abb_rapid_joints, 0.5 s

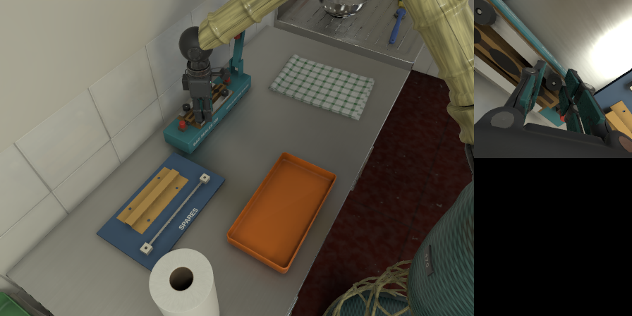R joints 140 24 10 92 -32 -53 1, 798 -360 90, 0 0 -100, -21 98 0, 33. Torso joints 606. Base. Camera 519 365 832, 15 -60 -78, -97 -23 -1
MoveAbsJ [140.1,24.5,10.3,92.3,-32.1,-53.1,0.8], vmax, fine, tool0;
g_MoveTo 32.7;
Set_torso [606.0];
Set_base [0.0,0.0,0.0];

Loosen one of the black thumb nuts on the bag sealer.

MoveAbsJ [141.0,11.3,-3.4,92.3,-9.2,-48.5,52.8], vmax, fine, tool0;
